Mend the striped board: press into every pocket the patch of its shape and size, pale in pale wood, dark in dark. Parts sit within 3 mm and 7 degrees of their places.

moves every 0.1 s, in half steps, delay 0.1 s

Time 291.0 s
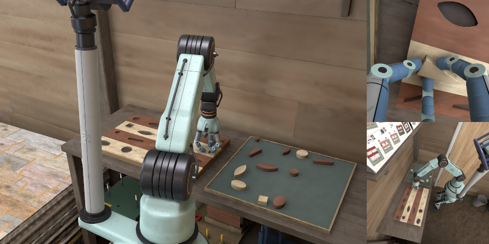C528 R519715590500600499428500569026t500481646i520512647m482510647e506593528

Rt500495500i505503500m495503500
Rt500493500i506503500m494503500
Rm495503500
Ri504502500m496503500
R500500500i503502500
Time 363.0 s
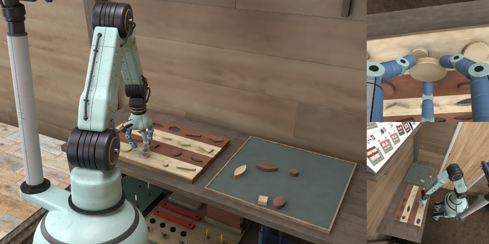C528 R448707589501600499462501592042t500471647i524514646m475514647e444571542

R402500557
R405502555
R402500557
R405500555
R409500552501498502500
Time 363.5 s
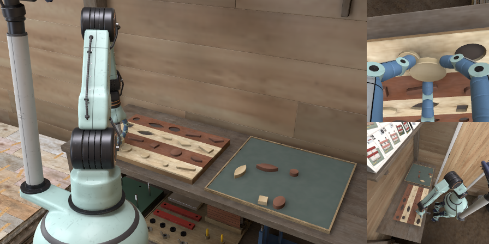C528 R421707605501600499461501592042t500471647i524514646m475514647e431577551

R427500541
R449500530
R476500514
hold
hold
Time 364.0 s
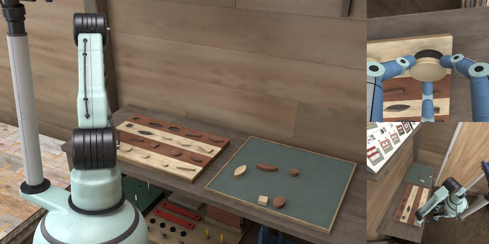C528 R409707611500600499461501592042t500471647i524514646m475514647e426581554

hold
R499514502500496500500
R498526501500494500500
R498528501
R500524500500498500500
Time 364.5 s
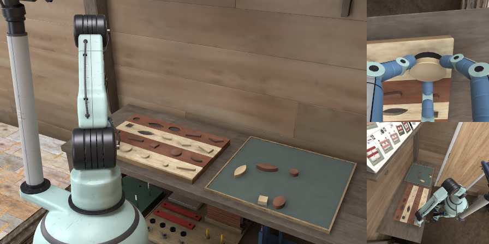C528 R409711611500600499458501591042t500471647i524514646m475514647e425583557

R500518500
R500512500
R500510500
R500510500
hold
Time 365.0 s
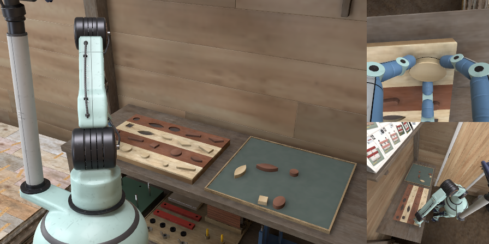C528 R409715611500600499458501591042t500471647i524514646m475514647e425585558

hold
Rt500502499i498499499m504499499
Rt500501500i499500500m501500500
Rt500499500i501501500m499500500
Rt500496500i503502500m497502500
Rt500495500i504502500m496502500
Ri503502500
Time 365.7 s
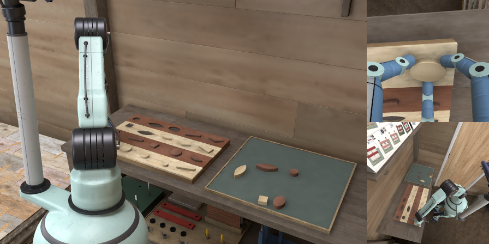C528 R409715611500600500458500591046t500469647i526515646m473515646e425585558

hold
Rm498501500
R500500500i501501500
R500492500m498501500
R500484500m499500500
R496484493m501500500
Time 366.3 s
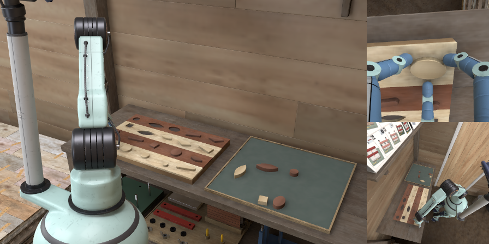C528 R409713611500600500458500591052t500466647i529517646m470517646e425584558

R490488485m501500500
R482494474
R478500467
R483506477
R492510490
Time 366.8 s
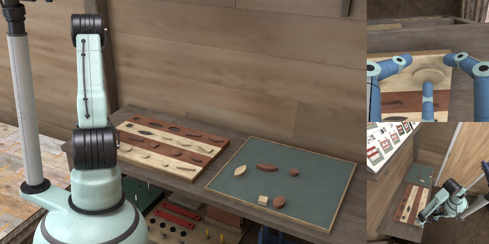C528 R405712605500600500458500591052t500466647i529517646m470517646e423582555

R499510498
R500506500
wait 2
R505492497m500501501
R514478493
R536470489500496500500
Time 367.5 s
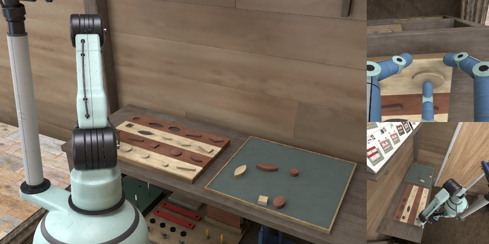C528 R405712605500600500458500591052t500466647i529517646m471517646e424580553

R560476485500494500500
R584484479
R600492475498496499500
R607496473500494500500
R609498473500494500500
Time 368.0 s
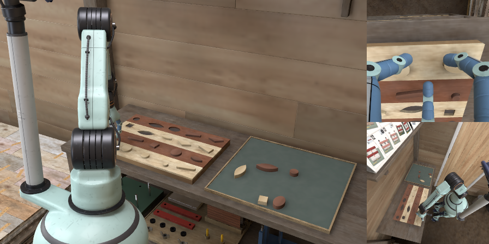C528 R425707600500600500454500589052t500466647i529517646m471517647e436574547

R607500473
R609500473499496498500
R607500473499494498500
R607500471501494498500
R607500473501496498500
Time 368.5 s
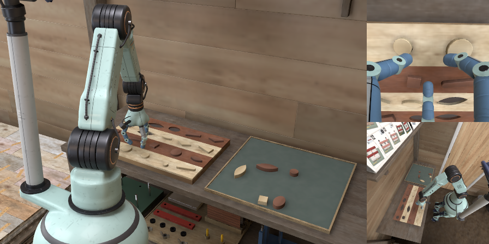C528 R454707592499600500449500586052t500466647i529517646m471517647e449573543

R607500473499496498500
R604500474499494498500
R607500473
R607500473501496498500
R609500473501494498500
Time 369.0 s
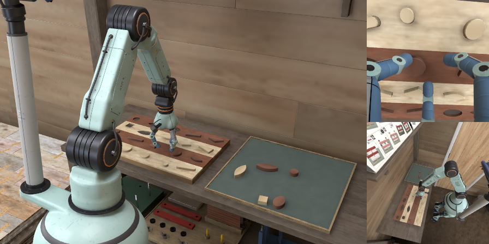C528 R484707584499600500446500584052t500466647i529517646m471517647e462574539

R605500472
R607500473499496498500
R607500473499494498500
R607500473
R605500472500496500500
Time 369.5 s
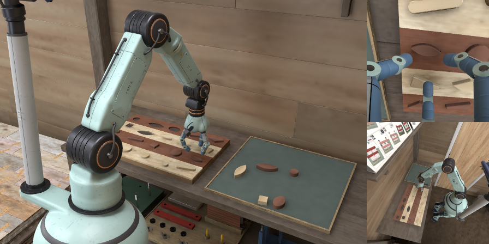C528 R512707577499600500442500581052t500466647i529517646m471517647e475579536

R605500472500494500500
R607500473501494498500
R607500473499496498500
R605500472499496498500
R605500472501496498500
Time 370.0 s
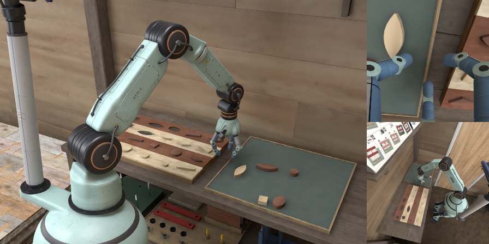C528 R541707569499600499438500579052t500466647i529517646m471517647e490587533

R607500473501496498500
R605504472501494498500
R587512476
R569522481501496498500
R544530489
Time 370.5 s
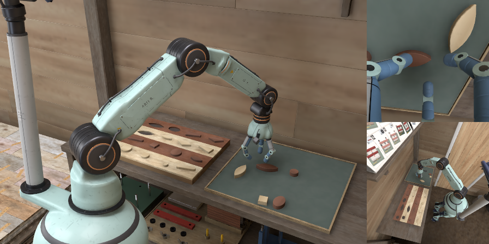C528 R567709562499600500435499576052t500466647i529517646m471517647e503601529

R524534494500498500500
R509534498
R502532501
R499524502
R500516500
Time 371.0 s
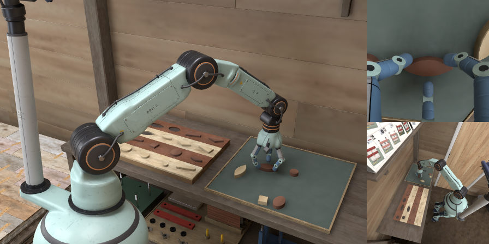C528 R572717561499600500434499575052t500466647i529517646m471517647e507608530

hold
R500502500
hold
hold
Rt500511500i491495500m509494500
Rt500504499i496497499m504497499
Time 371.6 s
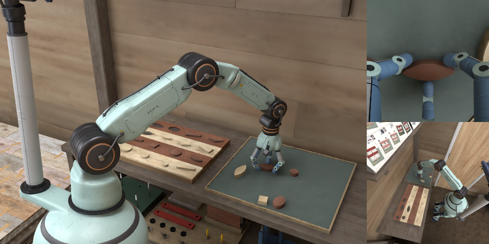C528 R572719561499600500434499575051t500466647i529517646m471517647e507608530

Rt500503500i497498500m503498500
Rt500501500m501499500
Rt500505499i496498499m505497499
hold
R500492500
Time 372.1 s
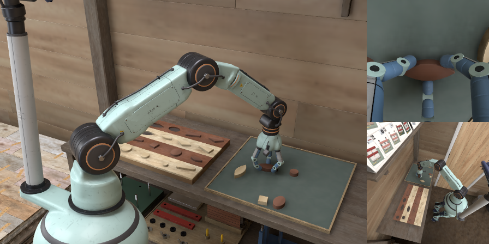C528 R572719561499600500434499575039t500473646i524514646m476514647e507608530

R500476500
R492462506
R479456515
R461462529498502499500
R445470543498504499500
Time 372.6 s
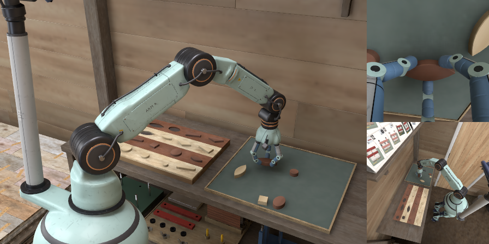C528 R569711563499600500434500575038t500474646i523513646m476514647e502601531

R429482556500504500500
R419492563500504500500
R414498566499504502500
R414500568501506502500
R413500570i497501500m504496498
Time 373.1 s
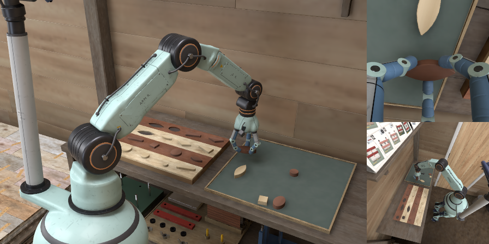C528 R548707579500600499437500578038t500474646i523513646m476514647e491593539

R414500566500504500500
R414500568500504500500
R414500568499504502500
R412500568501504502500
R414500566501504502500
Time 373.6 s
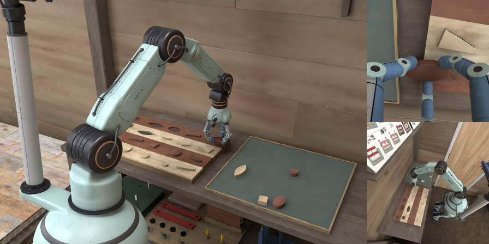C528 R525707598500600499441501580038t500474646i523514646m475514647e479591547

R412500566500504500500
R414500566500504500500
R414500568501506502500
R414500568
R414500568500504500500
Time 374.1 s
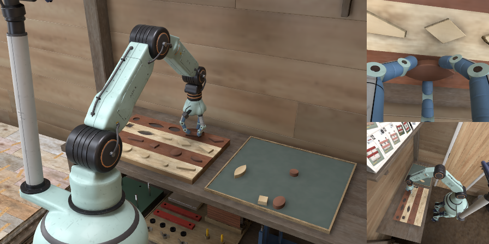C528 R501707616499600499444500583038t500474646i523514646m475513647e468593556

R414500568500504500500
R412502568502504501500
R411500569502504501500
R414500566499504502500t500502500m505498498
R412500568501504502500
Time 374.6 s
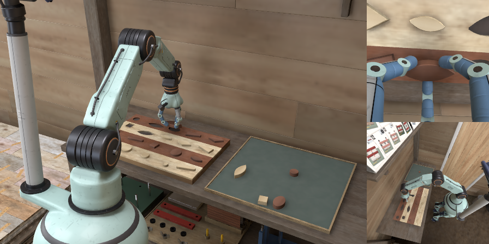C528 R478707635500600499447501585038t500474646i523514646m475514647e456599565

R422500560502504501500
R443500545502504501500
R466500526
R487500511
R499498502500500500500
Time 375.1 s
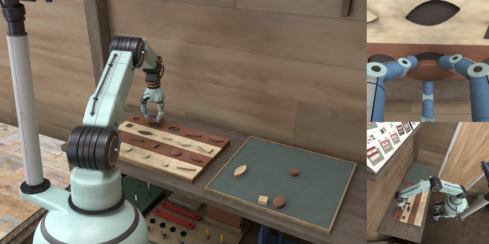C528 R462707647499600500450500587038t500474646i523514646m476514646e450605570

hold
hold
R501514498500498500500
R501528498500494500500
R501530498
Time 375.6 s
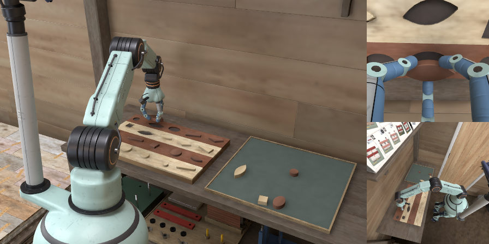C528 R462709647499600499449500586038t500474646i523514646m476514646e450607571

R500524500
R500518500
R500512500
R500510500
R500510500
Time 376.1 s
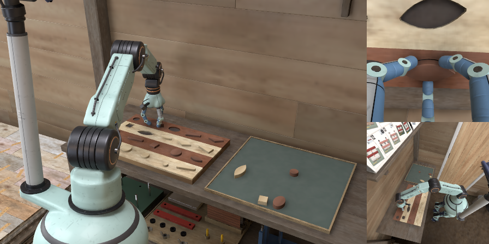C528 R462715647499600499448500585038t500474646i523514646m476514646e450609572

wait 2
Ri498500499m503498499
Rt500501500i499500500m501499500
Rt500499500i501501500m499501500
Rt500496500i503502500m497502500
Rt500495500i504502500m496502500
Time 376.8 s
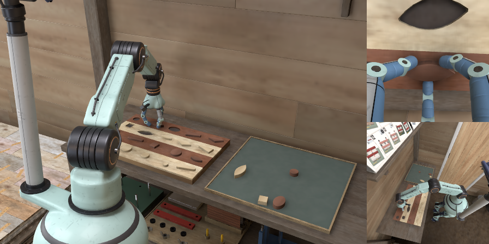C528 R462715647500600500448500585041t500473646i524514646m474515646e450609572

hold
R500502500t500497500
Ri502501500m498501500
R500500500t500498500
R500492500m498501500
R500484500
R495484495m501500500
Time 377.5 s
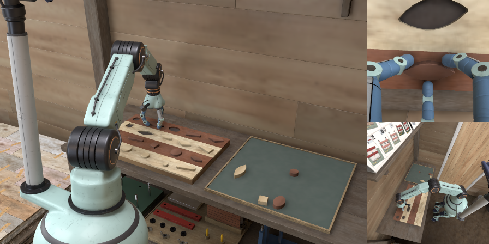C528 R462714647499600500448500585049t500468646i528516646m471517646e450608572

R491488485
R486492476
R483498471
R487506480
R494510492
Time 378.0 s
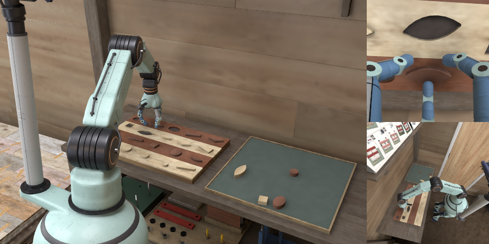C528 R459712641500600500448500585049t500468646i528516646m472517646e449602569

R498510499
R500508500
Rm499500501
hold
Rm499500502
hold
R501504498t500504500i496498500m502499501
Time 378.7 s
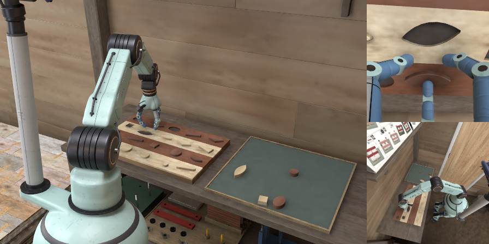C528 R458713641500600500448500585048t500468646i528516646m473516646e449602569

R503492495m503498501
R513478491i496498499m504498499
R532472480t500503500i496497499m505497499
R555476465500502500500t500503499
R574484454t500501500i499499500m501499500
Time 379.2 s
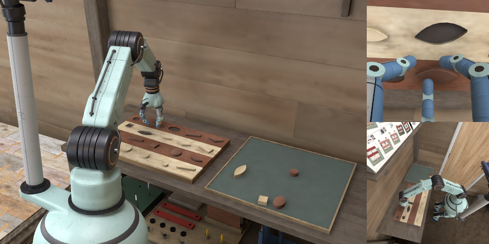C528 R465709636500600500448500586036t500473646i522513645m478513646e452597565

R587490445500502500500t500499501i502501501m498501501
R592496442
R593498440498502499500
R593500440498504499500
R595500440
